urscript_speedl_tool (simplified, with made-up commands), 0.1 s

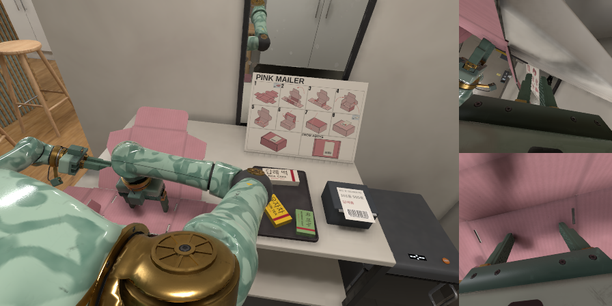R -211 581 460, 2 99 14, 99 0 -12, 90. L -383 559 601, 94 33 10, -19 24 95, 16. Base. Camera 597, 3 63 78, 100 -5 0

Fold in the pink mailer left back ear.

right: speedl(in_tool([0.000, 0.000, 0.000, 0.00, 0.00, 0.00]), a=5)
right: rq_move(46)
left: speedl(in_tool([0.000, 0.000, 0.000, 0.00, 0.00, 0.00]), a=5)
left: rq_move(217)
set_base([0.000, 0.000, 0.00])
